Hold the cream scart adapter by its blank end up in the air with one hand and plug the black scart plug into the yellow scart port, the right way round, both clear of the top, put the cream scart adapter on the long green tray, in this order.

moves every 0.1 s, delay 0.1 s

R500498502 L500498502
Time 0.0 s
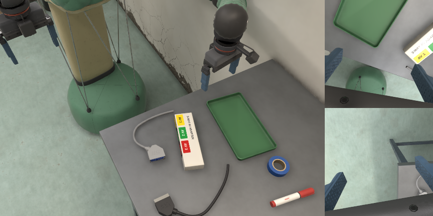C553 R412641405500600500580500560110e288605417 L545671405500600500420500440110e566665520

R500501502 L500501502
R500508502e504509497 L500508501e497509496
R500517501e504518497 L500517501e497518495
R501523501e504525497 L500523501e497524496
R501525501e504525497 L500525501e497524497
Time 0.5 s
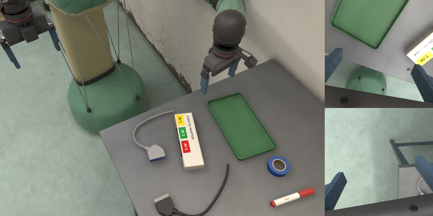C553 R412648405500600500580500560110e288611417 L545678405500600500420500440110e566672520

R500523502e504523497 L500523502e497523497
R500520502e503522498 L500521502e497522497
R500516502e504521497 L500517502e497520495
R500509502e505516497 L500510501e497514494
hold
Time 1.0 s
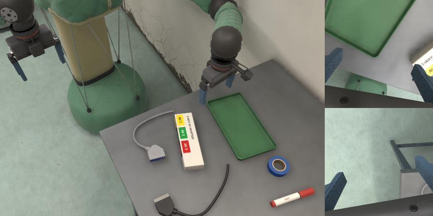C553 R412658405500600500580500560110e288620417 L545688405500600500420500440110e566681520

hold
hold
hold
R501500500500501500460 L500499500500500500470
R505501496500505500460 L496499490500503500500e497488490
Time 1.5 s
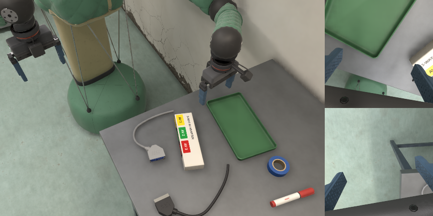C553 R413658405500600500580500559110e289622417 L545689405500600500420500440110e566682520

R510503492499510501460 L492499478500506500500e496474481
R518506484499519502477 L487498464501510500500e491459471
R526509476498527502500 L483499453501513501500e484449462
R533512470498534502500 L480498446500514501500e475445454
R535514468498536502500 L482498448500514501500e465459454
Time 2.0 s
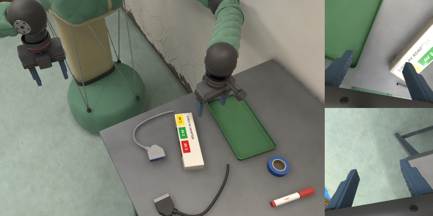C553 R423663394497600499597503525066e300619410 L538689385500600503410501455080e561661506

R536513467498538503500 L481496447500515500500
R535512468497537503500 L481498449500514500500
R534512469497536502500e546494482 L480498450500514501500
R533512470497535502500e545494484 L482498453500513500500
R533511470497535502500e546497485 L484502462500511500500
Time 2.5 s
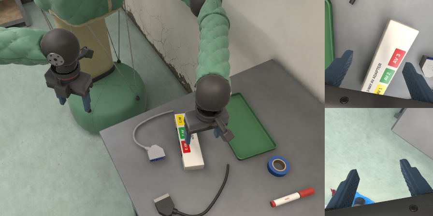C553 R441671376491600500591509460066e321615400 L528689357499600505402500479080e534647482

R535512469497536502500e551500485 L486508471499509500500
R536512468498537502500e550501487 L492513486499506500500
R538512467498538503500 L496513497
R538510467497538503500 L500510504
R538509467497538502500
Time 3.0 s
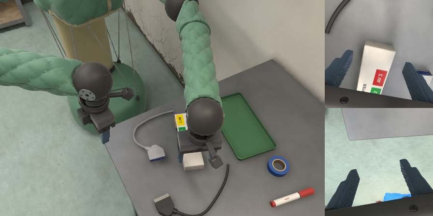C553 R457677360487599505552511415066e341614395 L525694349499600505401500488080e518644474

R537509466497539502500
R536508466497539502500e560506495 L498498504
R537508466497538503500
R537508466497538503500 L499498504500500500500
R538508466497538502500
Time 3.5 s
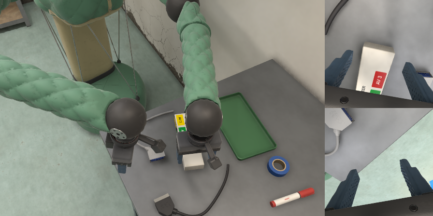C553 R476683341486599510484508402066e367615392 L524695349499600504401500488080e519645474

R538508467497538502500 L499498504
R537507467497537502500
R536507468497536503500
R533509470497534502500
R529513476498530502500
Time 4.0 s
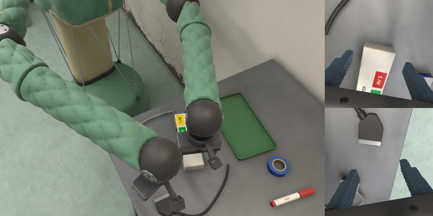C553 R496688323490598515426503433066e398621394 L525695348499600505401500488080e518645474

R519515485498522502500
R510514495498513501500
R502511499498507500500
R498505502
R498501504 L499498505
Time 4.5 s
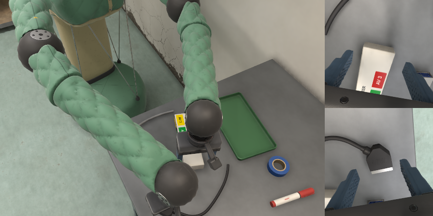C553 R503696316492598516409500458066e419631400 L524695348499600505401500488080e518645474

hold
hold
R499499503
hold
L499498504
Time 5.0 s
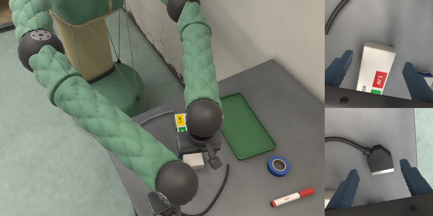C553 R504697316492598516409500458066e419631400 L525695349499600505401500488080e519645474

R497500504 L500502504
R497505505 L499508505
R497513506 L498517505
R496521506 L499524505
R496522506 L499525505
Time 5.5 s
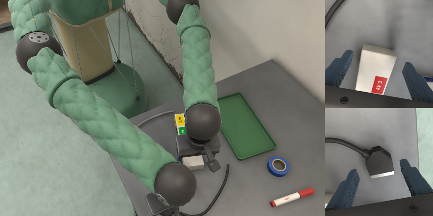C553 R503701316492598516409500458066e418632400 L524700349499600505401500488080e519648474

R497519506500500500467 L499520505500500500467
R498510505 L499512505
R499504504 L499504505
R499500503 L500499505499500500500
L499498504
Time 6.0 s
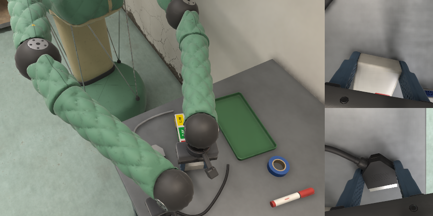C553 R502709317492598516409500458046e416636399 L524709349499600505401500488060e518653475

hold
hold
hold
hold
R499492503 L499492504
R499485504 L500486504
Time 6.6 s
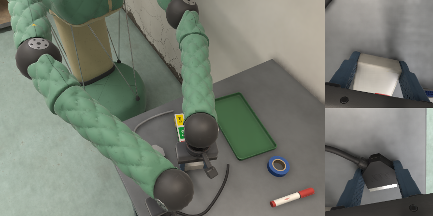C553 R502709317493598516409500458046e416636399 L524709349499600504401500488060e518653475

R499474506500501500500 L502477506500498500500
R499465509500503500500 L504471508500495500500
R499460515499507500500 L510470511500488501500
R500463523499512500500e495484499 L516474515501482502500e498487499
R501471531499517500500 L523481518501476502500e506492504
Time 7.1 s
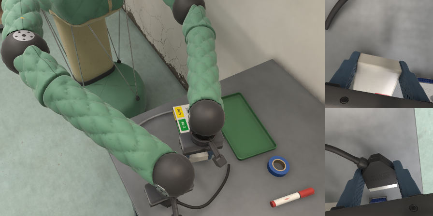C553 R502694322493599515407499464046e410628397 L528697351499600503403499476060e524650477

R503479539500520501500 L527485520500473502500e512497506
R503486545500524501500 L528487521500471502500
R503490549499526501500 L528487521500471502500
R502492551499527501500 L527488521501471502500
R502492551500527500500 L526487520501472503500
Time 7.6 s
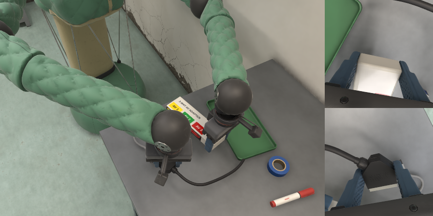C553 R504686343498599515400497505046e393616394 L542691361495600501428497431060e540650486

R503492549500525500500 L522489517500476502500
R503494546500522501500 L517492514500482502500
R505495539500517501500 L510494509500489501500
R506497531500512501500 L506496505501495501500
R506498521
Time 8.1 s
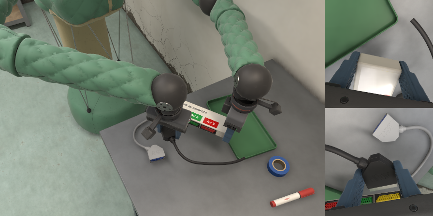C553 R506684365503599513409497542046e383610394 L552687367492600499455496411060e549652493

R505498514500502500500 L500498502500500501500
R503498508
hold
hold
hold
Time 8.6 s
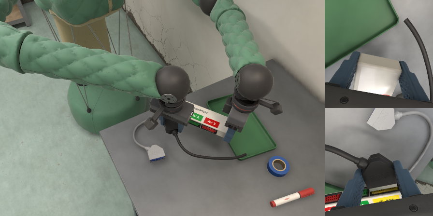C553 R508684370503599513411496545046e384609394 L552687367491600499455496411060e549652493

hold
hold
R500497502
R500497503
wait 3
R500498502
R500498503500501499500
R500498504
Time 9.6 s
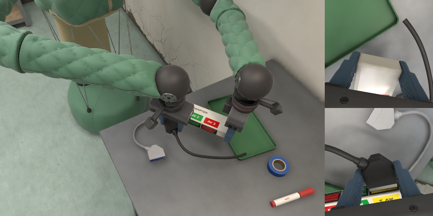C553 R508683371503599513411497545046e384609394 L552687367491600499455496411060e549652493

R500498504
R501498505e512503501
R502499505
R502498505
R502498505
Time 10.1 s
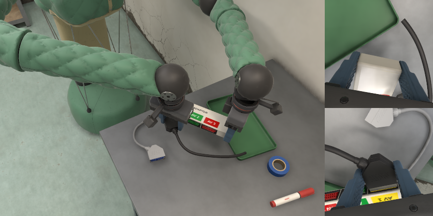C553 R508683372504599513411497546046e384607394 L552687367491600500454496411060e549652493

hold
hold
hold
R501498505 L499497501500496500500
R502499507 L499497501500495501500
R503498508501498500500 L500497501500495501500e489494491
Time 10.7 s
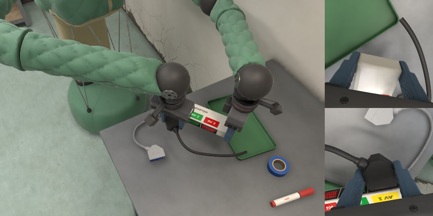C553 R509684373504599513411497546046e384607394 L552687367492600500454496411060e549652493

R504498508501496500500 L500497501500493501500
R505498508501495500500 L500497500500492500500
R504499509501497500500 L498498500500492501500
R502499509501506500500
R500498509500513499500 L497497499499493501500
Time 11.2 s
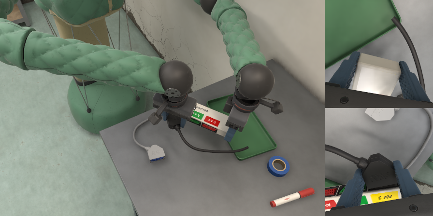C553 R510684375503599513410497543046e385607395 L553687368491600500456497410061e550651494

R500498508500510499500 L497497499
R502498507
R505498505501494500500
R507498504501487500500
R506498505501489499500
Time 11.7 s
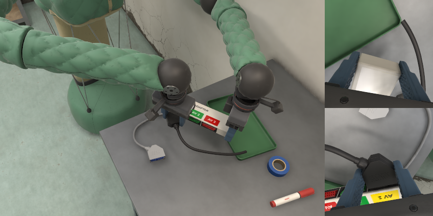C553 R510684376503599513412497548046e385607395 L553687368491600500457496410061e550651494

R504498506501496499500
R501498507501505499500
R500497508501512499500
R501498507500510499500
R502498505500503499500
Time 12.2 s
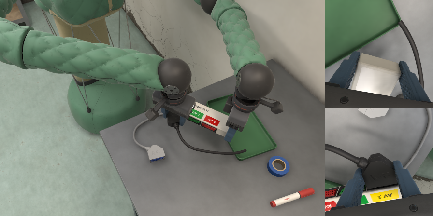C553 R510684377504599513415497552046e384607395 L552687367491600500457496410061e550651494

R505498504501494500500
R506498503502488500500
R506498504501490499500
hold
R502497506500501499500
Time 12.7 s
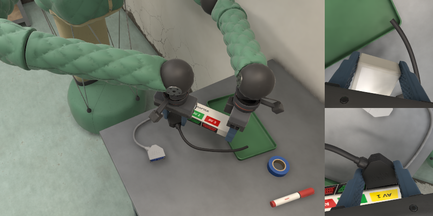C553 R511684376503599513410497544046e386608395 L553687367491600500458496410061e550651494

R501497506500505499500
R501498505500505499500
hold
hold
R503498504
hold
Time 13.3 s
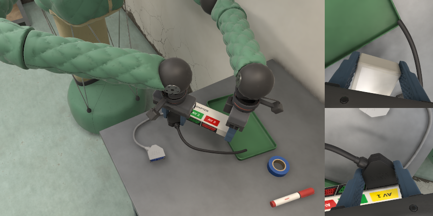C553 R510684377504599513412497548046e385607395 L553687367491600500457496410061e550651494

hold
R501497501501500499500 L497497500500496501500
R500497498501499499500 L497497500500498501500
R498498494501498499500 L497498500500500500500
R497498492500498500500 L497498500499503500500
R497498493500498500500
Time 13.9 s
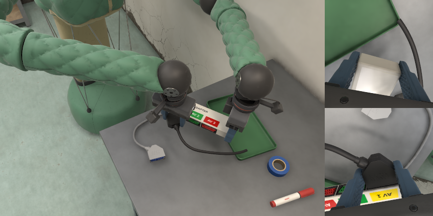C553 R510684375504599514411497546046e384608394 L552687367491600500458496409061e549651493

R498497496 L500498503
R499498498
hold
hold
hold
R500498502499501500516
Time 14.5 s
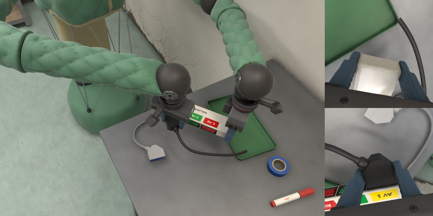C553 R509684373504599514410497544046e384609394 L552687367491600499457495410060e549651493

R501498503499502500500
R501497503
R500496502
R499492501
R499486500
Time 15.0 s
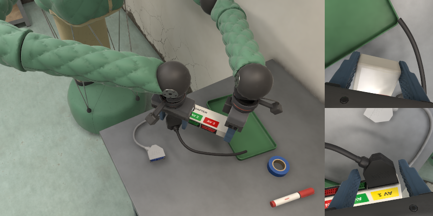C553 R509683374504599514411497546062e384608394 L552687367492600499455496411060e550651493

R499476498e511496502 L500498502500501501500
R499467497e511492503 L502498502500503501500
R499463497e511489504 L507499503500508501500
R499465497e512493503 L513500504500513500500
R500474498 L520503504500519500500
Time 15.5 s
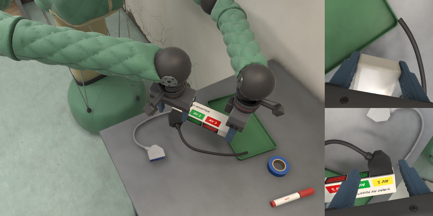C553 R509669372504599514411497546062e383602396 L554687367492600500448496415060e550651493

R500485500 L524504504501523500500
R500493501 L526505505501526499500
R500496501 L526504505500527499500
L527504506500526499500
L525504506500525499500
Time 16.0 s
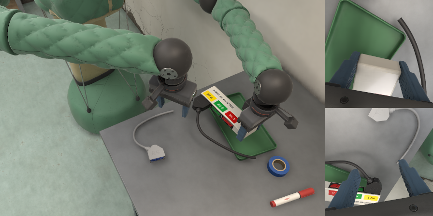C553 R509664371504599514411497546062e383600396 L567691368494600503416497446060e548648492

L521510506500521499500
L516515505500516500500
L509520504501510500500
L503519504501505500500
L499514504
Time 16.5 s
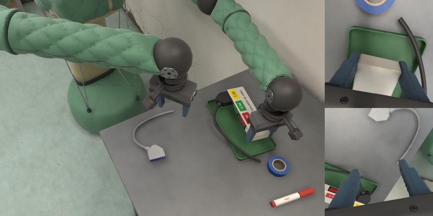C553 R509664371504599514411497546062e383600396 L576700369497600505403499474060e546650490

L499507504
hold
hold
hold
hold
hold
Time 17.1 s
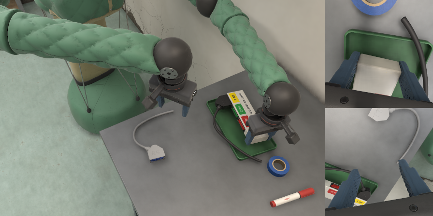C553 R509664371504599514411497546062e383599396 L576703369497600505403499474060e546651490

L498497505
hold
hold
hold
L498499503
L498502503500500501500
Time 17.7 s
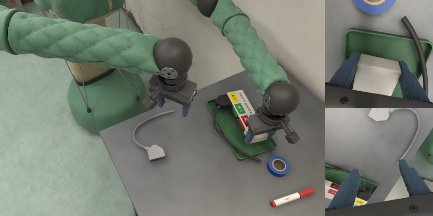C553 R509664371504599514411497546062e383600396 L576703369497600505403499474060e546651491

L497506503500500502500
L498508504
L498507503
L499504503
L498501504
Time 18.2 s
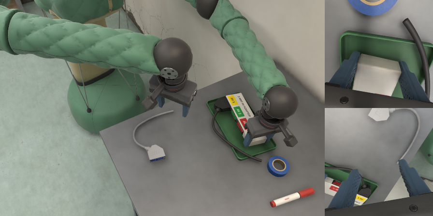C553 R509664371504599514411497546062e383600396 L576707369496600504403497474060e546653491

hold
L499498504
hold
hold
hold
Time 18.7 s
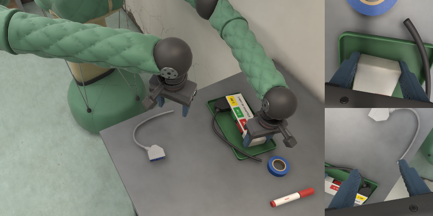C553 R509664371504599514411497546062e383599396 L576708369496600505403497474060e545654491

L499498504500500500510
R500498502 L499498504500500500509
hold
hold
L498496503
L499492503
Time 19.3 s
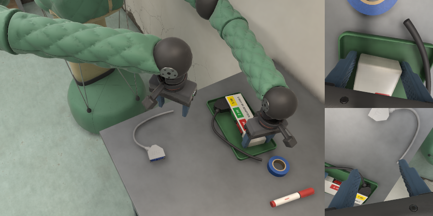C553 R509664371504599514411497546062e383600396 L576708369496600505403497474069e546654491

L500485503
L500476502
L500466502e480474483
L500460502e478472482
L501460503e477475481
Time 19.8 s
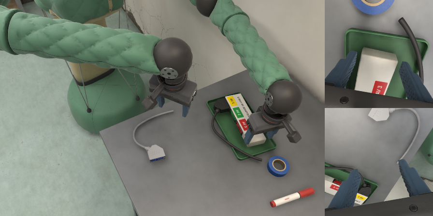C553 R509664371504599514411497546062e383600396 L576699369496600505403497474069e546648490

L499470503e474481480
L499479503e475485480
L499489503e476490483
hold
hold
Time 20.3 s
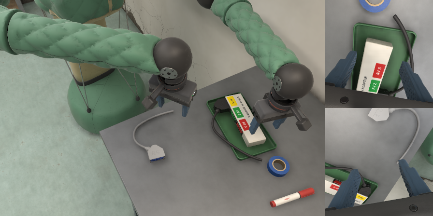C553 R508664371504599514411497546062e383600396 L577685368496600505403497474069e544640489

hold
hold
hold
L499498504
hold
L498498504
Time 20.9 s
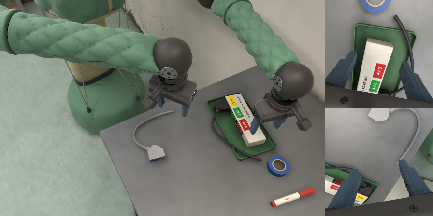C553 R508664371504599514411497546062e383600396 L577685368496600505403497474069e544640489

hold
hold
hold
hold
hold
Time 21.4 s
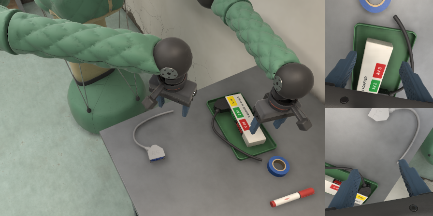C553 R509664371504599514411497546062e383600396 L577685368496600505403497474069e544640489

hold
hold
hold
hold
hold
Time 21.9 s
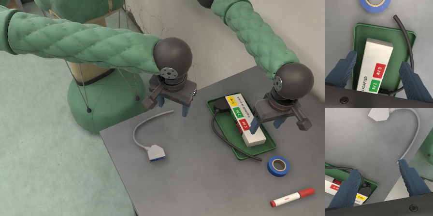C553 R509664371504599514411497546062e383600396 L577685368496600505403497474069e544640489

done
